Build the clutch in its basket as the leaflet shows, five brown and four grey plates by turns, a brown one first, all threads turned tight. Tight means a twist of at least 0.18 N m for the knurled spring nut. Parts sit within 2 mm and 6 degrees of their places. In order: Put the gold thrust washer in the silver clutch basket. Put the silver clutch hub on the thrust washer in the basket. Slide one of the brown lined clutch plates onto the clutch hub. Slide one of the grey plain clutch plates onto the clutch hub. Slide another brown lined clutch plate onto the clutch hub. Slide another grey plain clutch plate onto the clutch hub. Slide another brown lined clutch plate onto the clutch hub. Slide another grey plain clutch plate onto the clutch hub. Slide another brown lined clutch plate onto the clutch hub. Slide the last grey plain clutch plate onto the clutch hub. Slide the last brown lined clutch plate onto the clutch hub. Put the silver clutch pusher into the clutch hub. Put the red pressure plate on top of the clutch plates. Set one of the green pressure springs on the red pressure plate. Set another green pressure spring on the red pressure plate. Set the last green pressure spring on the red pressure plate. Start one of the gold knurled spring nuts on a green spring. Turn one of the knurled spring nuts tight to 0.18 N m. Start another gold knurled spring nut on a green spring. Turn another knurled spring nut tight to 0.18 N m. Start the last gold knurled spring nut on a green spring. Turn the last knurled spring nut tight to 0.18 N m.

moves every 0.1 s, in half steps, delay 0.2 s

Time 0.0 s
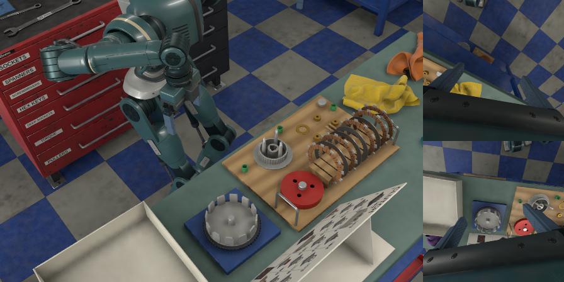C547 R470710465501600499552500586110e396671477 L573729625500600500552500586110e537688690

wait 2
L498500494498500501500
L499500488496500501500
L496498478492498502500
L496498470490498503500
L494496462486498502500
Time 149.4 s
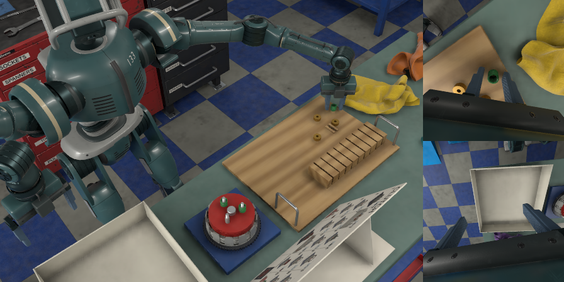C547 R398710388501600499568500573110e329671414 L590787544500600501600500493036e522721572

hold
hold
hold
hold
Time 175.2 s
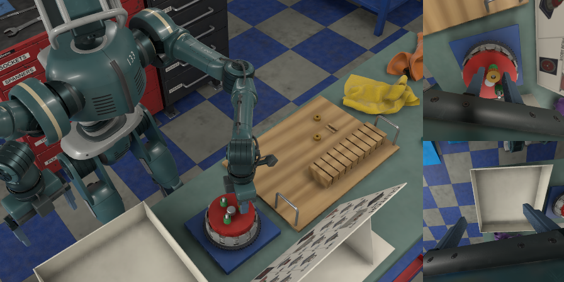C547 R398710388501600499568500573110e329671414 L505761428500600500548500413035e506712502

L500498500500388500500
L500500500500390500500
L500500500500390500500
L500500500500388500500e499500498
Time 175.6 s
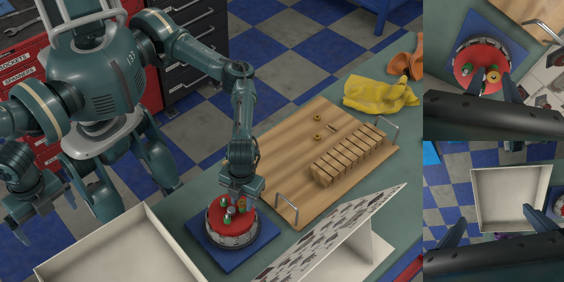C547 R398710388501600499568500573110e329670414 L505761428500600500594500466035e506713502

L498500501500388500500
L500500500500390500500
L500502500500390500500
L500502500500388500500
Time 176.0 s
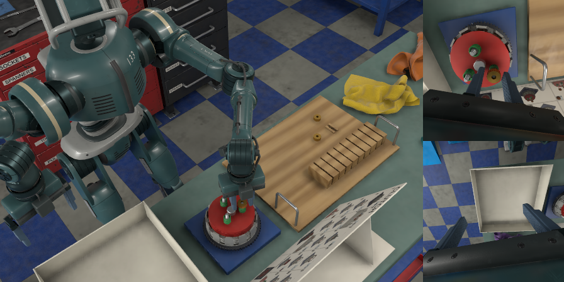C547 R398710388501600499568500573110e329670414 L505761428501600501589499545035e506713502

L500500500500388500500e500500500
L500498500500390500500
L500498500500390500500
L498500501500388500500
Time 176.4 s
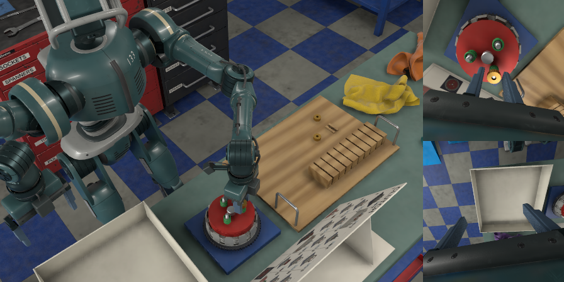C547 R398710388501600499568500573110e329670414 L506761428500600501528499596035e505714502

L500502500500388500500
L500502500500390500500
L500500500500390500500e500502500
L500500500500388500500
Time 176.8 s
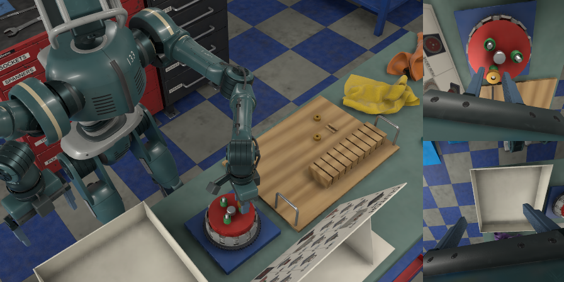C547 R398710388501600499568500573110e329670414 L505761428500600501441499580035e505717502

L502498499500396500500
L500500500500434500500
hold
hold
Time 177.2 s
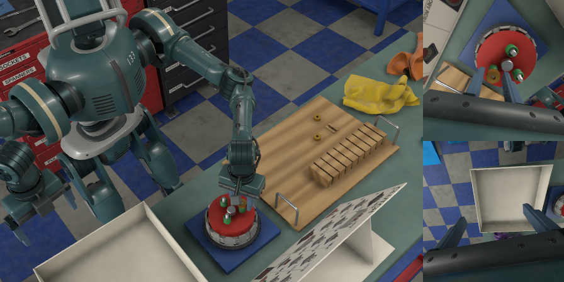C547 R398710388501600499568500573110e329670414 L505761428500600501405500533035e504718502

L500500500500500500484
hold
hold
hold
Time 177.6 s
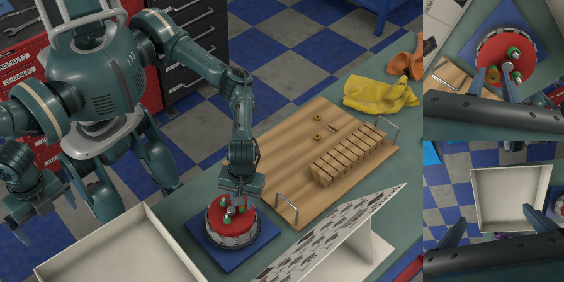C547 R398710388501600499568500573110e329670414 L506761428500600501405500532025e504718502

hold
L500500500500500500493
L500500500500500500504
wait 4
L498500501500546500500
L498500501500592500500
L500500500500610500500e503490503
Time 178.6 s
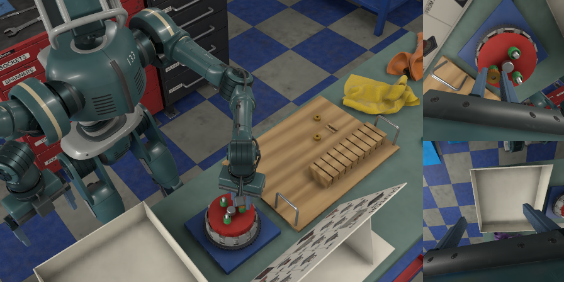C547 R398710388501600499568500573110e329670414 L506761428500600501410500544025e504718502

L500500500500610500500
L500500500500612500500
L500500500498612501500
L500500500498610501500e505492503
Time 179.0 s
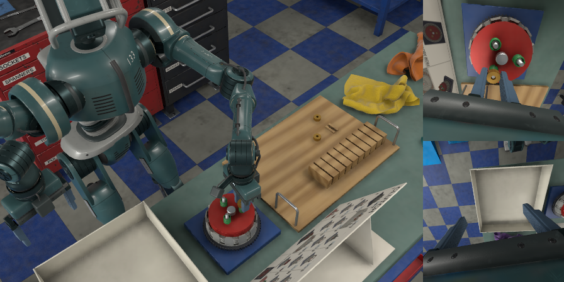C547 R398710388501600499568500573110e329670414 L505761428500600501470499595025e505716502

L500500500500610500500
L500500500500610500500
L499500498500612500500e501492502
L499500498500612500500
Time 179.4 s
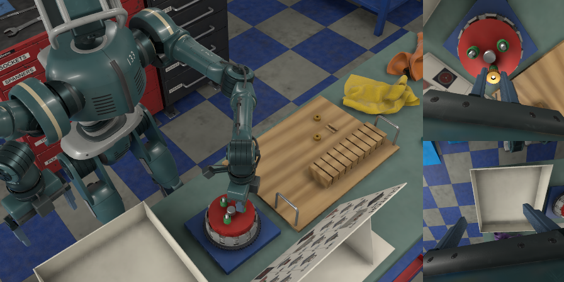C547 R398710388501600499568500573110e329671414 L505761428500600501548499587025e505715502

L499500498498612501500
L499500498498612501500
L499500498500612500500e500492500
L499500498500612500500
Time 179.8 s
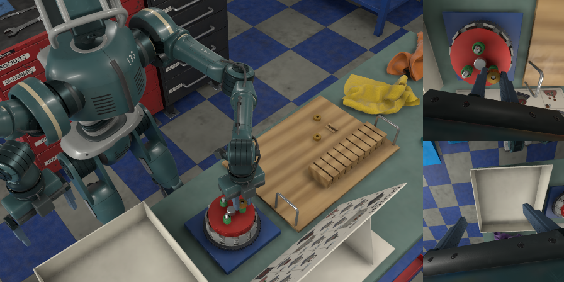C547 R398710388501600499568500573110e329670414 L506761429500600501597500524025e506714502

L499500498500612500500
L498500499500610500500
L498500499500610500500e501490498
L498500499501612502500
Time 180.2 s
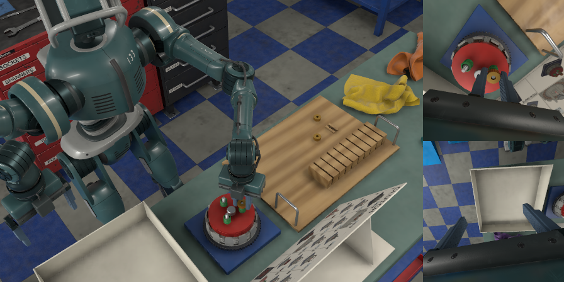C547 R398710388501600499568500573110e329670414 L506761429501600501584500446025e506713502

L498500499501612502500
L498500499500612500500
L498500499500612500500
L498500499500612500500e501494504
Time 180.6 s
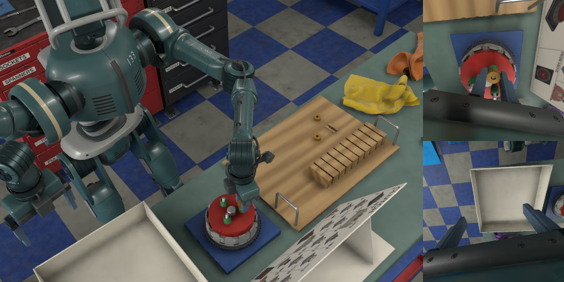C547 R398710388501600499568500573110e329671414 L506761428501600501518501402025e506712502

L498500501500612500500
L498502501501612502500
L498502501501610502500
L498500501500610500500e501496502
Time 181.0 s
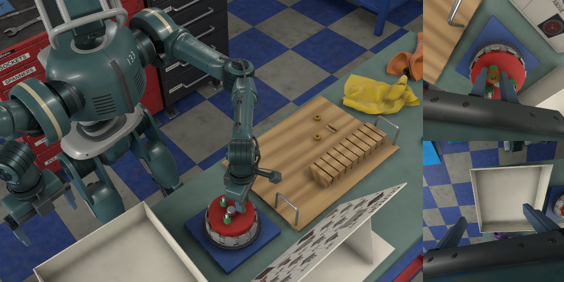C547 R398710388501600499568500573110e329670414 L506761428500600500440501420025e506711502

L498500501500604500510
L498500501500566500500
L498500501500526500500
hold
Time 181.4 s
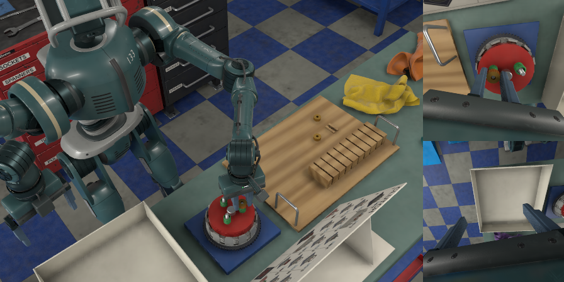C547 R398710388500600499568500573110e329670414 L505761428500600501403501476035e506710502

L502500499500492500500
L502500499500452500500
L500500500500412500500e500500500
L500500500500394500500
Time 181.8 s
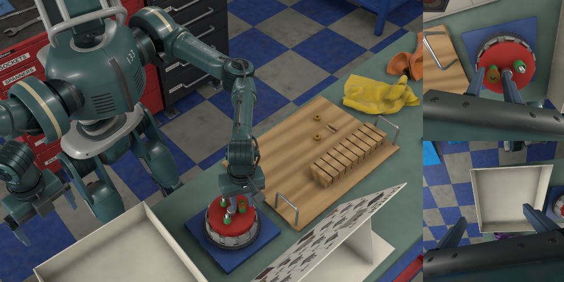C547 R398710388501600499568500573110e329670414 L505761428500600500406501465035e506711502

L500500500500390500500
L500500500500390500500e501500502
L500500500500388500500
L500500500500388500500
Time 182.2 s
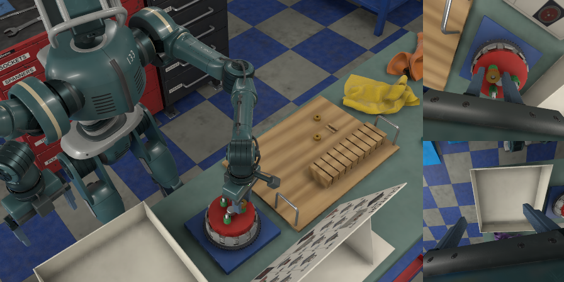C547 R398710388501600499568500573110e329670414 L505761428500600500459501409035e506711502

L500500500500388500500
L500500500500390500500e499500498
L500500500500390500500
L500500500500388500500
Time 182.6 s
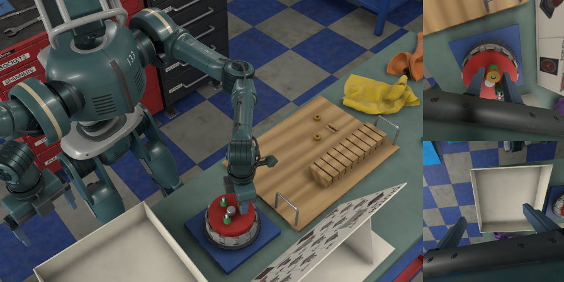C547 R398710388501600499568500573110e329670414 L505761428500600500539500408035e506712502

L501502502500388500500
L500500500500390500500e501500502
L500500500500390500500
L500498500500388500500
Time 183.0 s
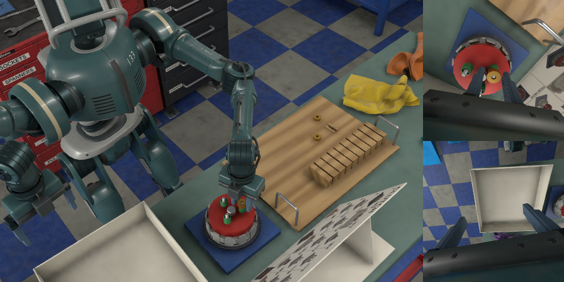C547 R398710388501600499568500573110e329670414 L505761428500600500594500466035e506713503

L500500500501388502500
L500500500500390500500
L500500500500390500500e500502500
L498500501500390500500
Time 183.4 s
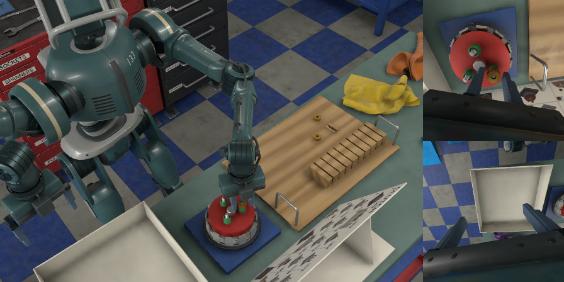C547 R398710388501600499568500573110e329671414 L506761428500600500589500545035e506714502

L500500500500388500500
L500502500500388500500
L500500500500388500500e499500498
L500500500500390500500
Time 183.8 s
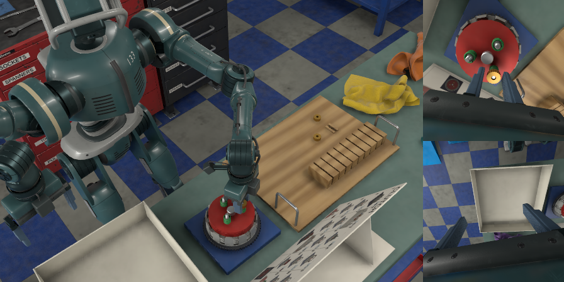C547 R398710388501600499568500573110e329671414 L505761428500600500528500596035e505715502

L500500500500390500500
L500502500500390500500
L500500500500388500500
L500498500500388500500
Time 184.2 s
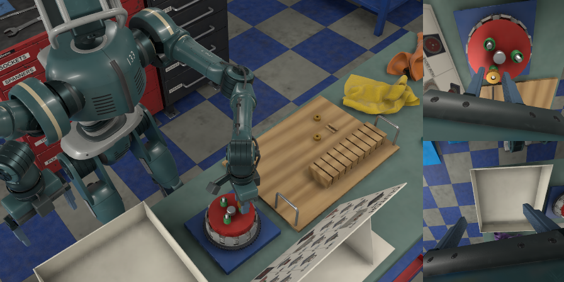C547 R398710388501600499568500573110e329670414 L505761428500600501449500586035e505716502

L500500500500396500500e501500502
L500500500500434500500
hold
L500500500500496500500
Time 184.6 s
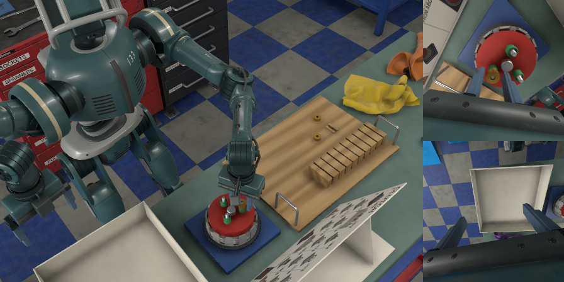C547 R398710388501600499568500573110e329671414 L505761428500600501406500534035e505717502

L500500500500500500484
hold
L500500500
hold
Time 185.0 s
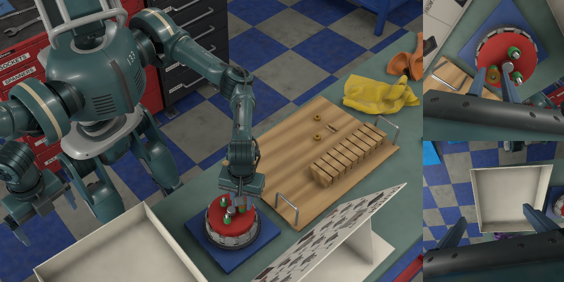C547 R398710388501600499568500573110e329670414 L506761428500600501405500532025e505717502

hold
L498500501500500500494
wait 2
L500500500500544500500
L500500500500588500500
L500500500500606500500
L500500500500606500500
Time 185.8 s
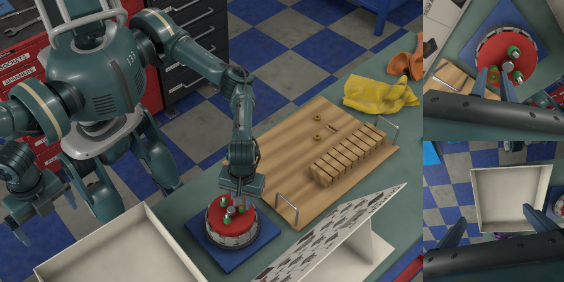C547 R398710388501600499568500573110e329670414 L506761428500600501414500552025e505717502

L500500500500606500500
L500500500500606500500e503490503
L500500500500606500500
L500500500500606500500
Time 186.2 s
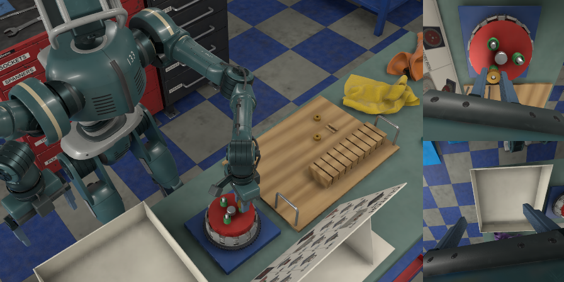C547 R398710388501600499568500573110e329670414 L505761428500600501476499597025e505716502

L500500500500606500500
L500500500500608500500e502492499
L499500498500608500500
L499500498500608500500
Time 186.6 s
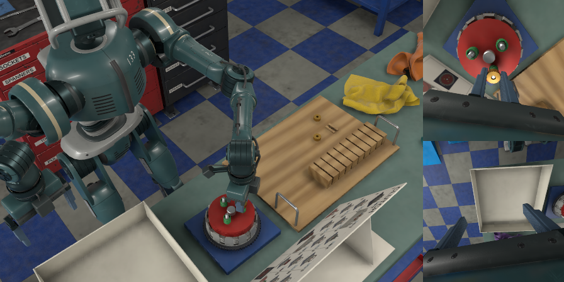C547 R398710388501600499568500573110e329670414 L506761428500600501551499586025e505714502

L499500498500606500500
L499500498500606500500e501492502
L499500498500608500500
L498500501500608500500
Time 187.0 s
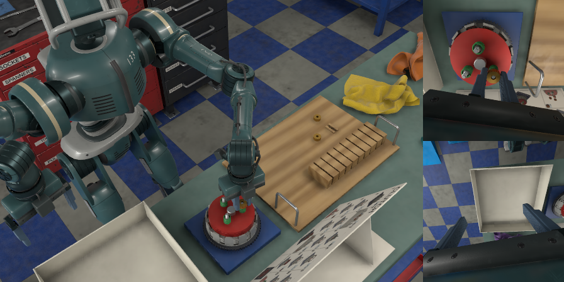C547 R398710388501600499568500573110e329670414 L506761428500600501597499525024e506713502

L498500501500608500500
L498500501501608502500e501490498
L498500501501608502500
L498500501500608500500
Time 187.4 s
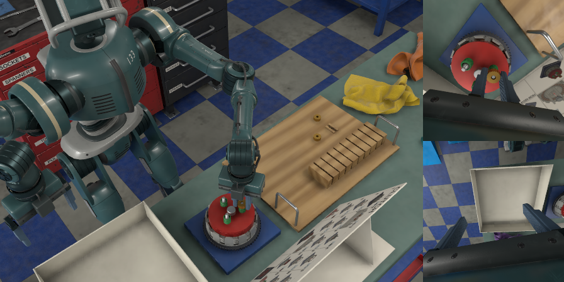C547 R398710388501600499568500573110e329670414 L506761428501600500586500449024e506712502

L500500500500610500500
L500500500500610500500
L500500500500608500500e501494502
L500500500500608500500
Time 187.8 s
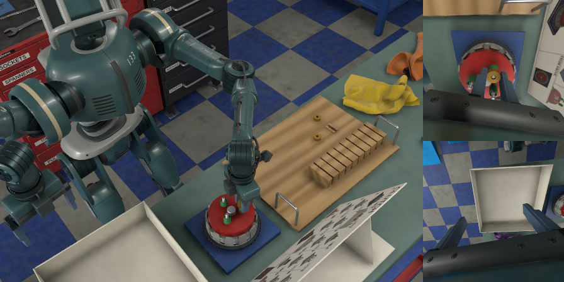C547 R398710388501600499568500573110e329671414 L506761428500600501525501403025e506712502

L500500500500608500500
L500500500500608500493
L500500500500610500500e502492499
L500500500498600501500
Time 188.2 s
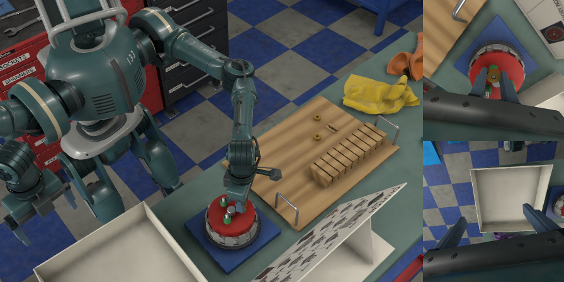C547 R398710388501600499568500573110e329670414 L505761428500600501449501414025e506711502

L499500498500566500500
L499498498
hold
hold
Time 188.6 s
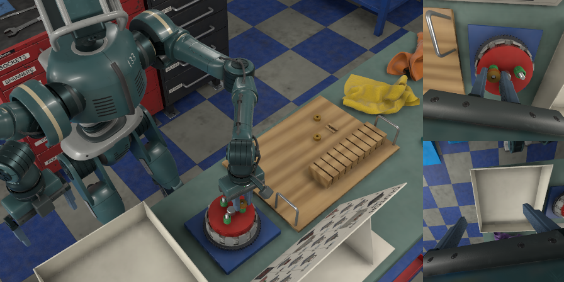C547 R398710388501600499568500573110e329671415 L506761428500600501410501456025e506710502

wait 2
L500500500500500500511
hold
L500500500
L500500500
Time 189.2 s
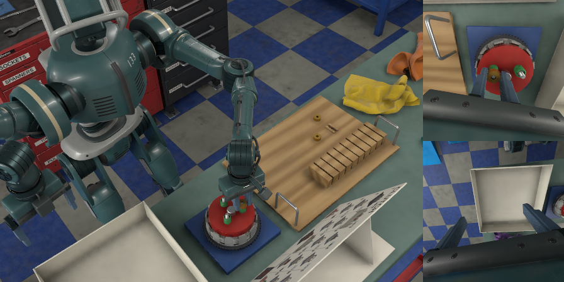C547 R398710388501600499568500573110e329671415 L505761428500600501410501456032e506710502

hold
hold
L500500500500500500484
hold
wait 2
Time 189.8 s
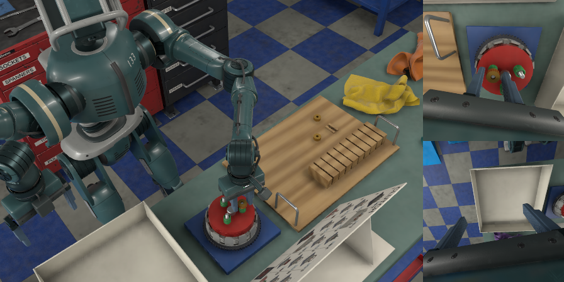C547 R398710388501600499568500573110e329671415 L505761428501600501410501456026e506710502

L500500500500516500500
L500500500498544501494
L499500498500548500500
L499500498500528500500
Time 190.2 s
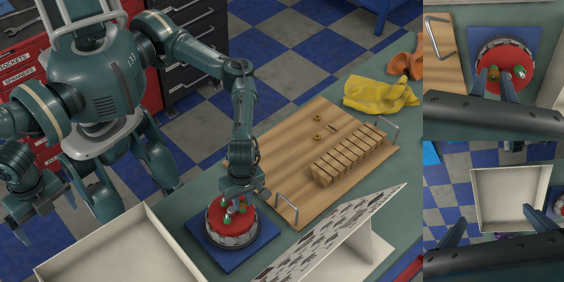C547 R398710388501600499568500573110e329671415 L506761428500600500405500469025e506710503

L498500501500510500500
L498500501
hold
L498500501500502500511
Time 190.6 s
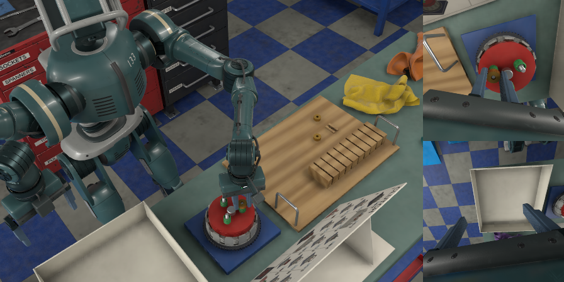C547 R398710388501600499568500573110e329671415 L506761428501600500402501480025e506710503

hold
L500500500
hold
hold
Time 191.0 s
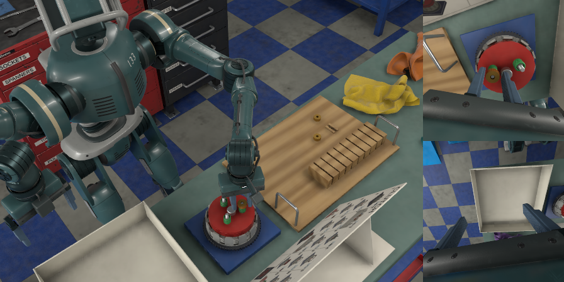C547 R398710388501600499568500573110e329671415 L505761428501600500402501481036e506710503

hold
L500468500
L505438505500498500505
L524444529500488500500
L544474556501478502500e540486553
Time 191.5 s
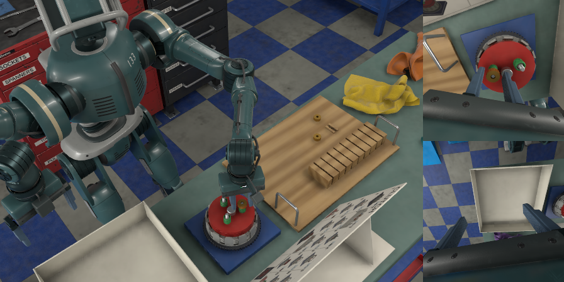C547 R398710388501600499568500573110e329671415 L506757428500600500402500481036e506707503

L559502573501474502500
L563520578500472500500
L563526578500470500500
L563528578500470500500
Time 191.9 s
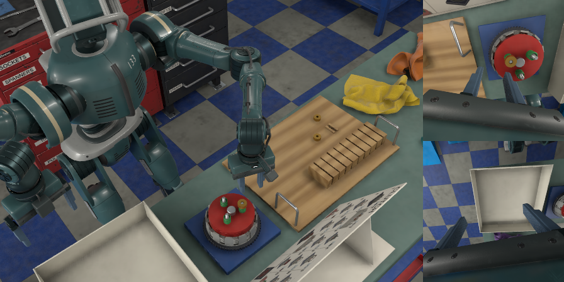C547 R398710388501600499568500573110e330672415 L517753442500600500407500463041e516707517

L565528578500470500500
L565528580502470499500e523512577
L565526580502470499500e519504576
L563526580500470500500
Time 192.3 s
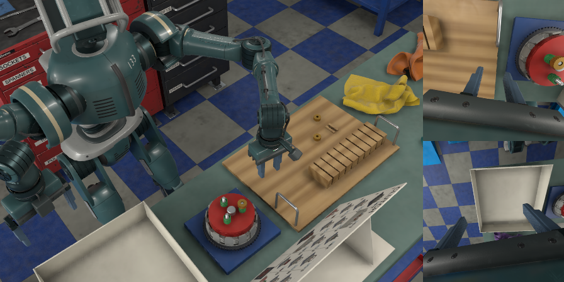C547 R398710388501600499568500573110e329672415 L529759457500600500416500446041e522711533

L563530578501472502500
L565526578501472502500
L563528580500470500500
L563526580499470498500
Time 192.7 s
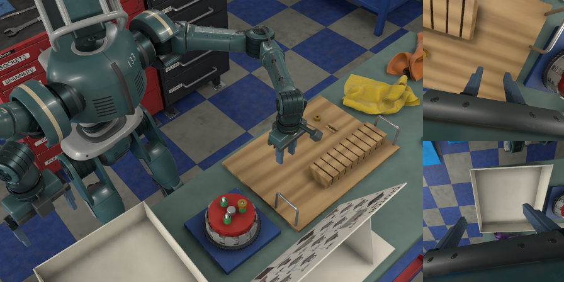C547 R398710388501600499568500573110e329671415 L543764475500600500430500429041e525713548

L563526580502470499500
L565526578502470499500
L565528578500470500500e496498545
L563526578500472500500e495496541
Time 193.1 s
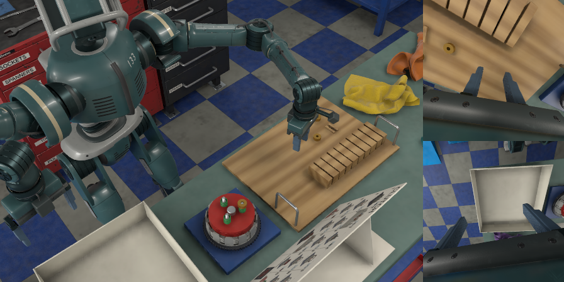C547 R398710388501600499568500573110e329671415 L556770492500600501447501415041e524716560

L556522570500474500500e494506531
L544518556500480500500e497506519
L525512531502488499500
L509502510
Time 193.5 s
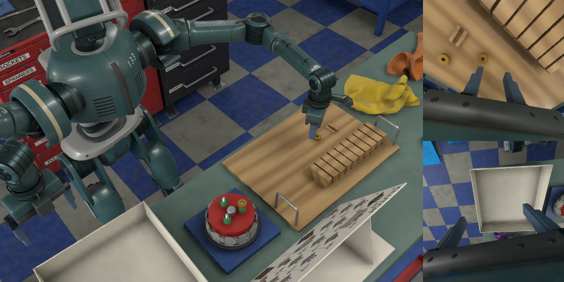C547 R398710388501600499568500573110e329671415 L568775508500600501466500406041e523716567

L500498500499500498500
hold
hold
L501524498
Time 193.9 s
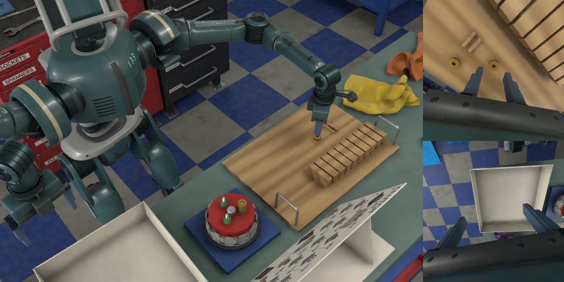C547 R398710388501600499568500573110e329671415 L571776511500600501469501405041e523716568

L501548498
L501558498
L500550500
L500530500
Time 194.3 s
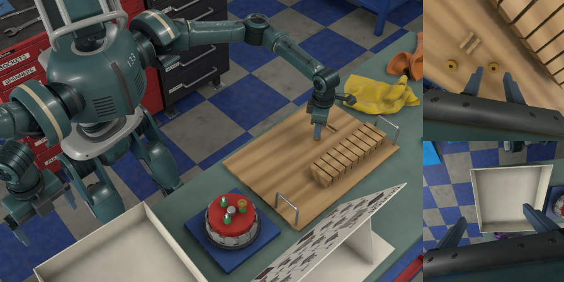C547 R398710388501600499568500573110e329671415 L571784510500600501468501405041e523719567

L500510500
hold
L500500500500500500460
hold
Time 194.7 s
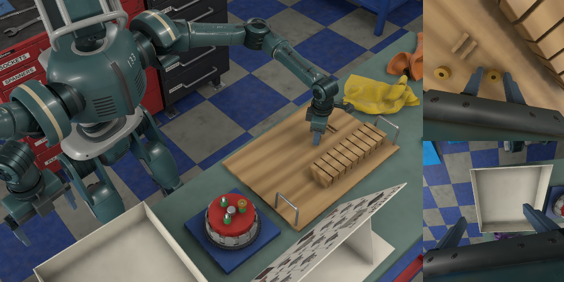C547 R398710388501600499568500573110e329671415 L571788510500600501468501405041e523721566

hold
hold
hold
hold
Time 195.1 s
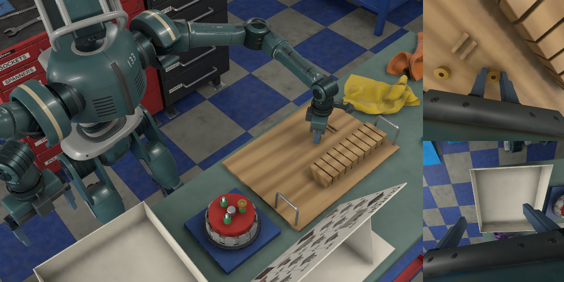C547 R398710388501600499568500573110e329671415 L571788510500600501468501405024e523721566

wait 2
L483482484500494500500
L464464466500486500500
L446458446500478500500
L435464435501472502500
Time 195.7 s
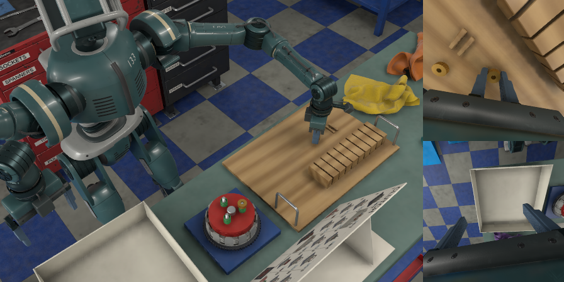C547 R398710388501600499568500573110e329671415 L567784507501600501473501404024e523720566

L429468430501470502500
L427470431500470500500e504488470
L427468429500470500500
L427468429500470500500
